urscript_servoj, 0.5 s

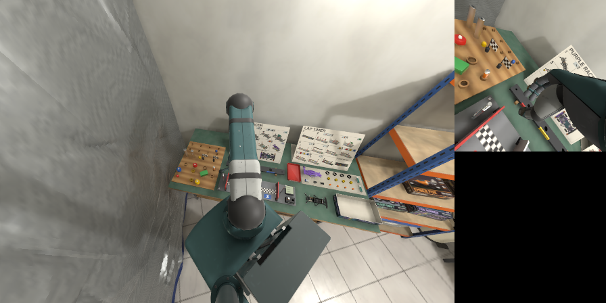R joints 39 64 128 -51 -2, 386 -244 149, 1 -4 -100, 80 -60 3, 25, tips 15 27 125, 24 67 125, 7 67 125. Torso joints 910. Base. Camera -4 125 1053, 45 -38 -81, -65 -76 0
servoj([0.6765, 1.1174, 2.2270, -0.8830, -0.0423])
rq_move(188)
set_thumb([0.015, 0.027, 0.125])
set_index([0.024, 0.067, 0.125])
set_middle([0.007, 0.067, 0.125])
set_torso([0.910])
set_base([0.000, 0.000, 0.0000])

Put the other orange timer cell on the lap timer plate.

servoj([0.4281, 1.2362, 1.9491, -0.7260, -0.0354])
set_thumb([0.015, 0.026, 0.125])
set_index([0.023, 0.067, 0.125])
set_base([0.000, 0.000, 0.0005])
